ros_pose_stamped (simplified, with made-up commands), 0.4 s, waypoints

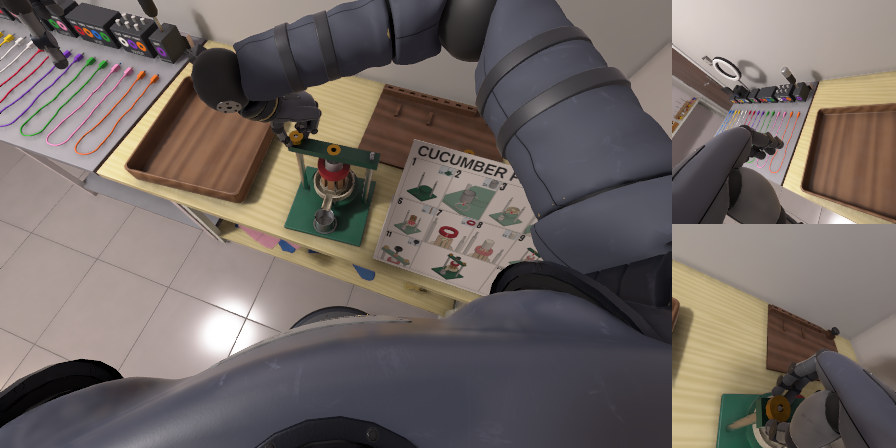R 510 -16 213, 1 0 -100, 55 -84 0, 24, tips 15 25 125, 25 64 126, 6 63 125, -10 43 56, -22 42 51. L 551 269 430, 0 0 -100, -97 -26 0, 96, tips 15 12 123, 21 -106 124, 4 -106 125, -13 -107 122, -28 -104 102. Base. Head -12 66. Camera 107 -13 657, 40 -8 -91, -21 -98 0
right_pose: {position: {x: 0.5102, y: -0.0160, z: 0.2132}, orientation: {x: 0.958, y: 0.287, z: 0.003, w: 0.001}}
right_gripper: {position: 0.0236}
right_thumb: {thumb_x: 0.0150, thumb_y: 0.0252, thumb_z: 0.1250}
right_index: {index_x: 0.0247, index_y: 0.0641, index_z: 0.1263}
right_middle: {middle_x: 0.0064, middle_y: 0.0634, middle_z: 0.1254}
right_ring: {ring_x: -0.0105, ring_y: 0.0432, ring_z: 0.0558}
right_little: {little_x: -0.0220, little_y: 0.0415, little_z: 0.0509}
left_pose: {position: {x: 0.5509, y: 0.2690, z: 0.4299}, orientation: {x: -0.794, y: 0.608, z: -0.002, w: 0.001}}
left_gripper: {position: 0.0960}
left_thumb: {thumb_x: 0.0151, thumb_y: 0.0120, thumb_z: 0.1231}
left_index: {index_x: 0.0211, index_y: -0.1057, index_z: 0.1242}
left_middle: {middle_x: 0.0040, middle_y: -0.1062, middle_z: 0.1253}
left_ring: {ring_x: -0.0125, ring_y: -0.1069, ring_z: 0.1215}
left_little: {little_x: -0.0281, little_y: -0.1044, little_z: 0.1022}
base: {forward: 0.0000, left: 0.0000, turn_left: 0.000}
head: {pan: -0.210, tilt: 1.154}

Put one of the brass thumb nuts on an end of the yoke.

right_pose: {position: {x: 0.5110, y: -0.0149, z: 0.2115}, orientation: {x: 0.828, y: 0.560, z: 0.000, w: 0.000}}
right_gripper: {position: 0.0361}
right_thumb: {thumb_x: 0.0150, thumb_y: 0.0222, thumb_z: 0.1239}
right_index: {index_x: 0.0236, index_y: 0.0733, index_z: 0.1253}
right_middle: {middle_x: 0.0064, middle_y: 0.0725, middle_z: 0.1246}
right_ring: {ring_x: -0.0105, ring_y: 0.0412, ring_z: 0.0598}
right_little: {little_x: -0.0220, little_y: 0.0405, little_z: 0.0549}
left_pose: {position: {x: 0.5512, y: 0.2689, z: 0.4301}, orientation: {x: -0.794, y: 0.608, z: -0.002, w: 0.001}}
